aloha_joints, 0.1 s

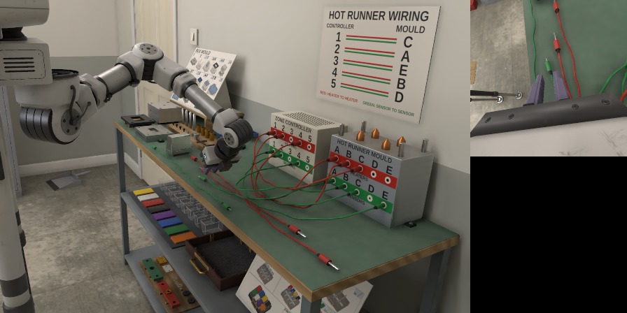R joints -39 109 113 113 96 105 -160, 681 69 56, -1 71 -70, 100 1 0, 19. Torso joints 633. Base. Camera 147 -995 505, 48 82 -32, 87 -50 3
[-0.683, 1.902, 1.977, 1.973, 1.676, 1.826, -2.793, 0.18, 0.633, 0.000, 0.000, 0.000]

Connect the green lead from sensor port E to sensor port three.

[-0.705, 1.893, 1.998, 1.974, 1.702, 1.806, -2.784, 0.18, 0.633, 0.000, 0.000, 0.000]
